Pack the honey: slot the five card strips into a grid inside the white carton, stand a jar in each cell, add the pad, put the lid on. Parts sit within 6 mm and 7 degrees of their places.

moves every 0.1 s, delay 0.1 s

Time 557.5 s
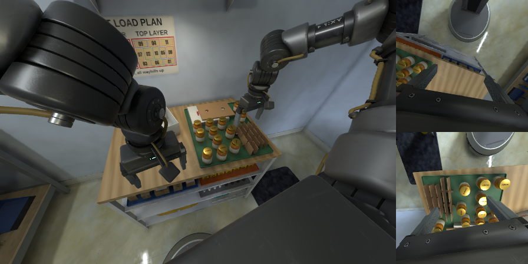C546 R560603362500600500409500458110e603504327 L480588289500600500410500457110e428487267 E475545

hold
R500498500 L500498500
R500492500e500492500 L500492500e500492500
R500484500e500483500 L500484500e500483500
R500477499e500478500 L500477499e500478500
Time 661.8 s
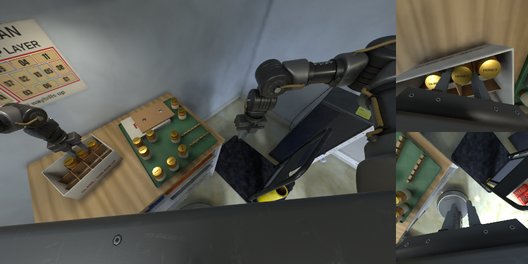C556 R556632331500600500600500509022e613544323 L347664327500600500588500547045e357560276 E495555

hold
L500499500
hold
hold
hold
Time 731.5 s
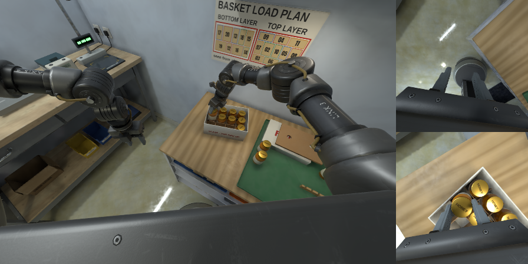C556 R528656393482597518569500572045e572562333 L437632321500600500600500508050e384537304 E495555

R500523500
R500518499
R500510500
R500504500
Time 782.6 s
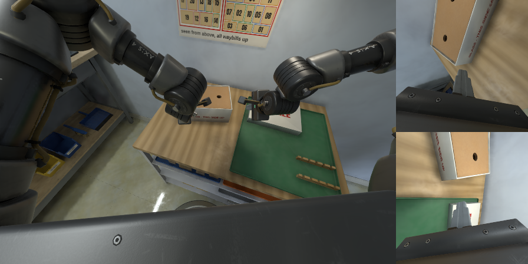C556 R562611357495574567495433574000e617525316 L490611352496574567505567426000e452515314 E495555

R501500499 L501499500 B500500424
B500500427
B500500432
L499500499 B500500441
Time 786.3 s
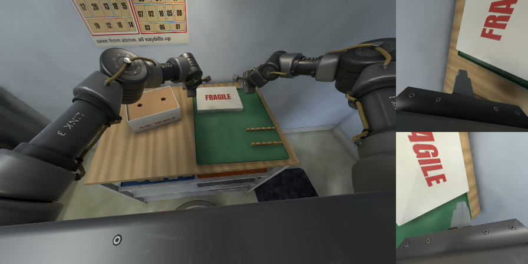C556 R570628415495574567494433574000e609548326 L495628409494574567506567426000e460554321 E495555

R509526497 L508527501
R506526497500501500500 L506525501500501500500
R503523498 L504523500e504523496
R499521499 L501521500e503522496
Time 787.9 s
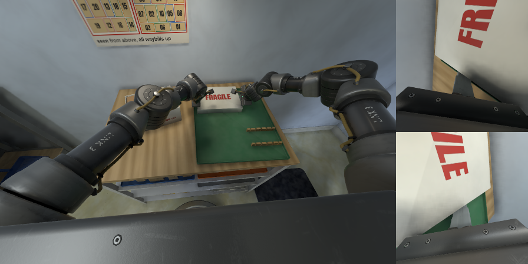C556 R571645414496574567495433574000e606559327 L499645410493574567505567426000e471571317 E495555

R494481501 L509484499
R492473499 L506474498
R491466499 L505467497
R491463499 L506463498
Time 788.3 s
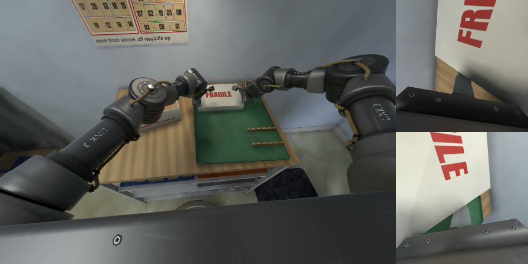C556 R571637414496575566495433574000e608552325 L499637410494574567505567426000e466562319 E495555

R491463500 L505463498
R489465499500499501500 L503465497
R482469498500498501500 L496470494
R474473496 L488474491500499499500
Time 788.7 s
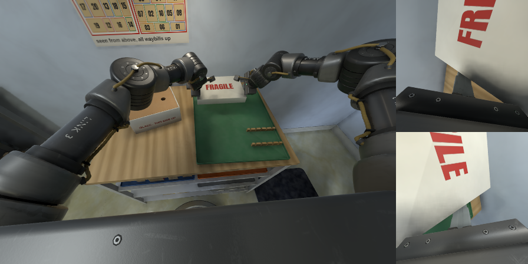C556 R570625414496575566495433575000e609545325 L499624409494574567505567426000e462554320 E495555

R465481495501497501500 L480482488500497498500
R460489493501496501500 L474489486500497498500e463488505
R458495493500496501500 L472495484499497499500e464493504
R457497493500496501500 L472498484499497499500
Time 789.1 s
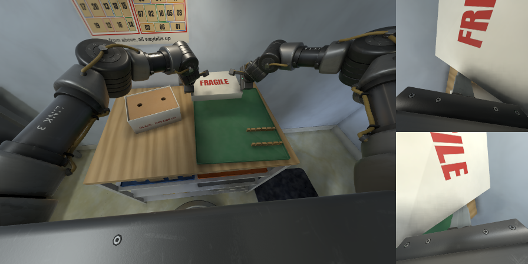C556 R560617412494574567492433574000e606541326 L489617405492574567507567427000e448546323 E495555

R457498492500496501500 L472499484500497499500
R457499491500496501500 L472499484500497499500
R457499492500496501500 L472498485500497499500
R457499492500496501500 L472498485499496499500
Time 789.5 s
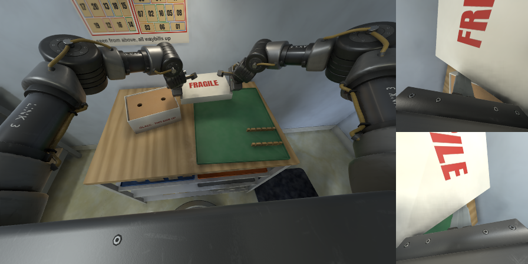C556 R545617409490575566489433574000e598540329 L474617399489574566510567427000e433544323 E495555

R457499492500496501500 L472499485499496499500
R456498492501496501500 L472499485500497499500
R456498491501496501500e470497506 L472499485500497498500
R456498491500496501500 L471499485500497498500
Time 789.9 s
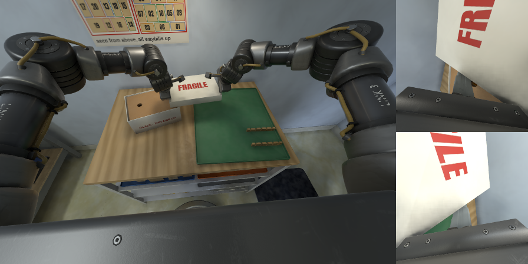C556 R528617406487574565484433573000e585540332 L458617392485574566514567427000e416542320 E495555

R457498491500496501500 L472498485500496499500
R457499491500496501500 L472498485500496499500
R457500491500496501500 L472498485500497499500
R456499490500496502500 L471499485500497499500
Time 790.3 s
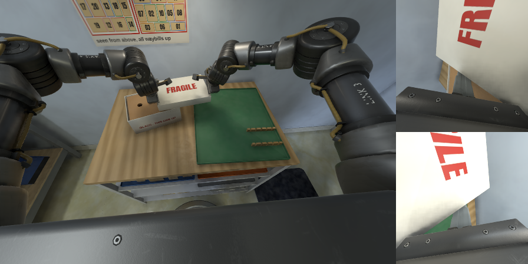C556 R513617403484575565480433572000e574540333 L444617385482574565519567428000e403541316 E495555

R456499490500496502500 L471498486500496499500
R456499490500497501500 L471498486500496499500
R457499490500496501500 L471498486500497499500
R457499490500496501500 L471499485500497499500
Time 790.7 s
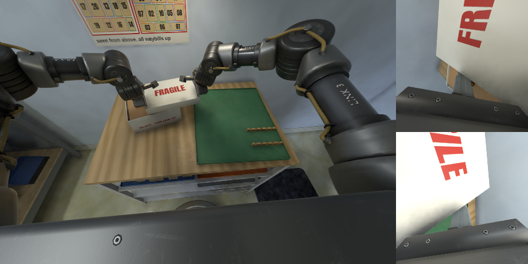C556 R500617401481575564478433571000e565541333 L431617380479574564522567429000e395541311 E495555

R458499490500496501500 L471499485500496499500
R460499490500496501500 L471499486500496499500e478495484
R464499491 L474498488500497499500e479496484
R469499493501498501500 L479498490500498499500
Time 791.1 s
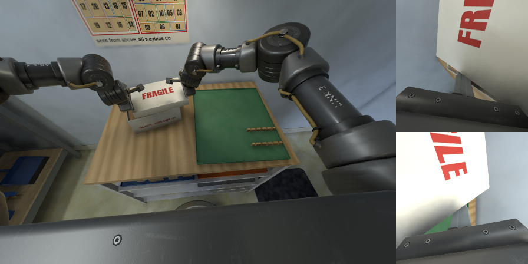C556 R483617398477575562473434570000e551542332 L415617373476574563525567430000e381540303 E495555

R475499494501498501500 L484499492500498499500
R482499495500498501500 L490499494
R489499496 L497498497500499499500
hold
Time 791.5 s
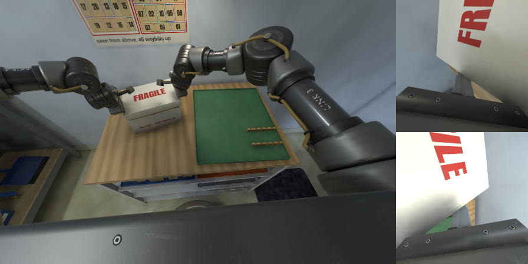C556 R475617396476574562472433569000e546543331 L409618370475574562527567431000e377541299 E495555

hold
hold
R496500498
hold
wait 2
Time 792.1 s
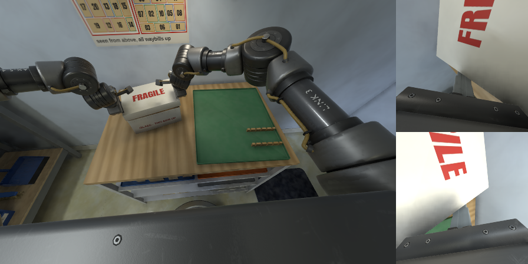C556 R475617396475574562472433569000e545543331 L408617369475574562528567431000e376541299 E495555

R498499496501500502500 L505495500502500501500
R500499495503500504500 L506492499503500503500
R502499495504499506500 L508488497504500505500
R503499494504500508500 L510487496505500507500e518486512
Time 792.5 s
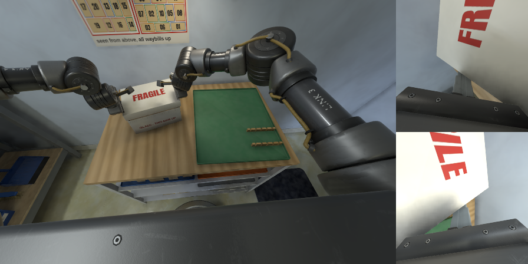C556 R476617395472571565475429566000e550544332 L409615368471571564525570433000e379540300 E495555

R503499494504500507500 L509489497505500506500e520483512
R501500495503500506500 L507493498504500504500e516486509
R498504496 L505500499502500502500
R496507498 L502505500
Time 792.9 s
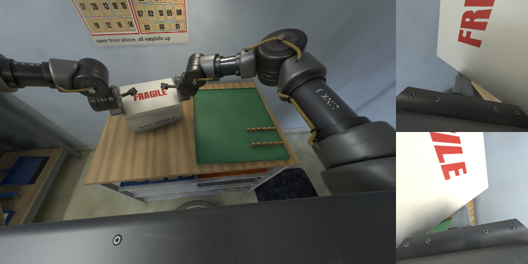C556 R477617394468566568481425563000e555545333 L411612367467566568520575437000e383535303 E495555

R494508499 L500507501
R493506500 L499505502
R493502501 L498502503
R492499501 L498499504
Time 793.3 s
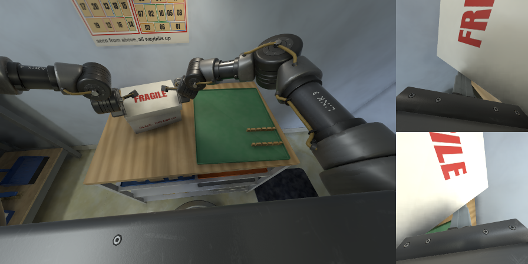C556 R476620395467566568481425563000e554548333 L410615368466566567519575437000e384537304 E495555

R491499502 L497498504
R491499501 L497499504
R493499500 L499499503
hold
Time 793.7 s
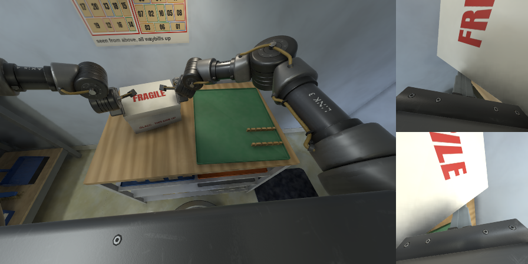C556 R475620396468566568481425563000e552548333 L408615369467566567519575437000e382537303 E495555

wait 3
R495499499 L501499501
R495499500 L501499503
R495499500
L501499501
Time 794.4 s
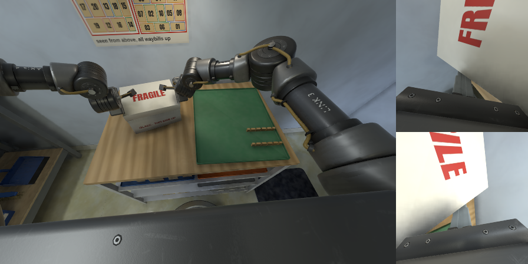C556 R474620397468566568481425564000e552548333 L407615370467566568519575437000e382537303 E495555

hold
hold
hold
R495500499500499500500 L501503501500500498500
R494501499499500498500 L500507502499500497500
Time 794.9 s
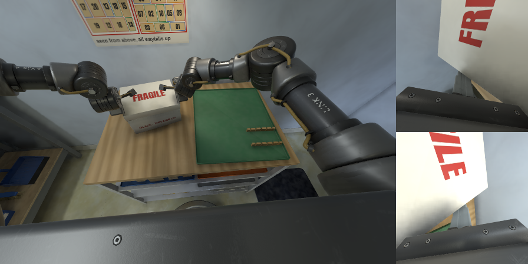C556 R474621397468566567480426564000e551548333 L407616370467566567520575436000e381538302 E495555

R494502500498500497500 L500509502498500496500
R494503499498500497500 L500510502498500495500
R495503499498500497500 L500510502498500495500
R495504499499500497500 L501510501498500496500
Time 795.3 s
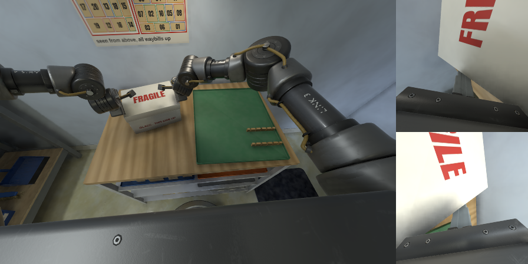C556 R474622397472571565476429567000e547548332 L407620370471570565524571434000e379540301 E495555

R496507497 L502510499
R498509496500500500500 L504510498
R498510496 L504509498
R498508497 L504507499
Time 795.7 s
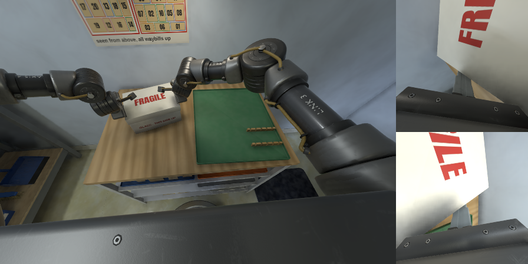C556 R474625396473571565475430567000e546550331 L407625369472571564525570433000e378543301 E495555

R497508497 L503506500
R497506498 L503506500
R497504498
R498502498 L504502501
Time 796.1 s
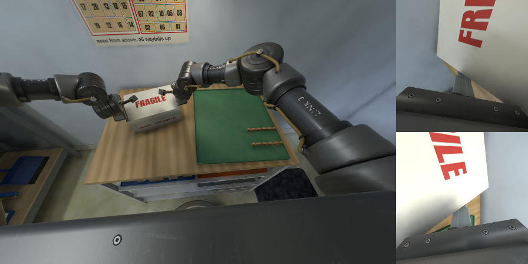C556 R474628396473571565475430567000e546552332 L407627370472571564525570433000e378545301 E495555

hold
hold
R503501501 L499501499
R508500502500499501540 L494500497500500499540
R513491499500500500540 L491495493500500500540
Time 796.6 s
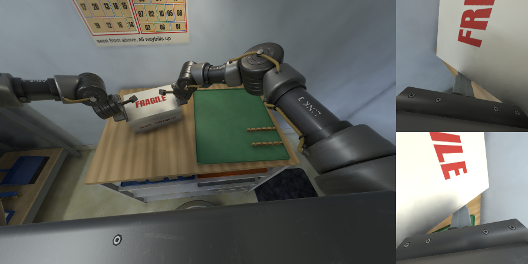C556 R475628396473572564475430567000e547552332 L407627369472571564525570433000e378545301 E495555

R513480492500500500540 L491488489500500500540
R511466483501500500540 L492478483500500500540
R510458476501500500540 L493470477500500500540e489477485
R510456475500500500540 L495464474500500500540
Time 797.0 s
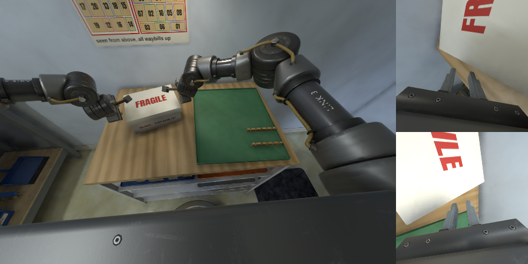C556 R480620393473571565475430567028e554545332 L403622364473572564525570433038e373542295 E495555

R510459477499500500538 L495463473500500500528
R508468483 L495464475e493471483
R505478489 L495468477e498467485
R502489494 L496476483e500473488
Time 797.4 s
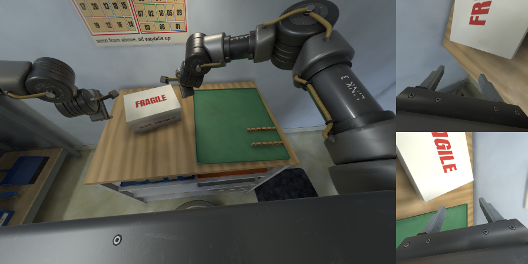C556 R484602383472571564475430567080e561530331 L401605353473571565525570433080e369527287 E495555

L498485489
L499493495
L499498499
hold
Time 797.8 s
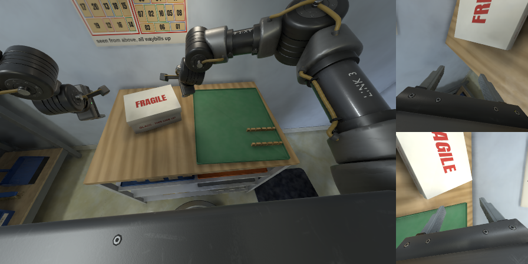C556 R484601382473571564475430567080e561530331 L400600348473571565525570433080e368523284 E495555

hold
hold
hold
hold
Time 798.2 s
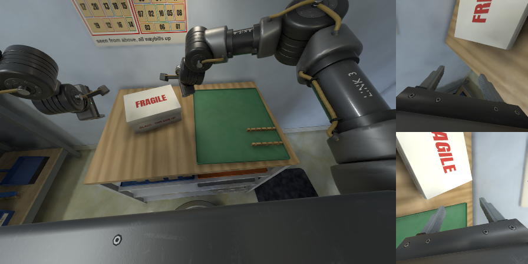C556 R484601382473572564475430567080e561530331 L400600348473571565525570433080e368523284 E495555

hold
hold
hold
hold
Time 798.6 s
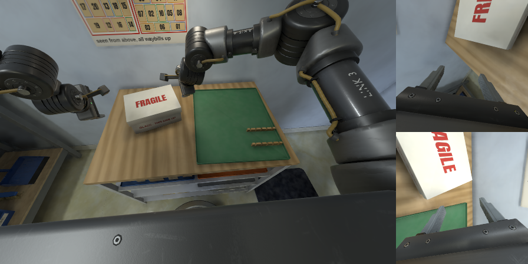C556 R484601382473572564475430567080e561530331 L400600348473571565525570433080e369523284 E495555

done
